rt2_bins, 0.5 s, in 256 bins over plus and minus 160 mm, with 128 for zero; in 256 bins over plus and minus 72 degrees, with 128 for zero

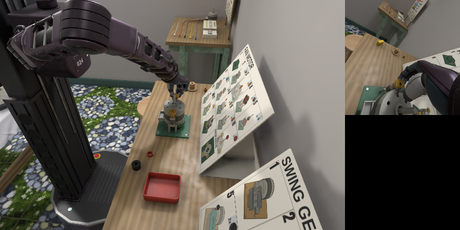R 473 -30 111, 0 -1 -100, 50 86 -1, 16, tips 12 26 104, 19 55 105, 5 53 105, -8 33 50, -17 33 45. Base. Camera 542 -719 578, -9 77 -63, 99 12 0

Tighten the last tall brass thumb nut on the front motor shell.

0 128 128 128 128 127 51 243 128 120 131 128 132 129 128 132 129 127 130 127 128 128 127 128 128 128
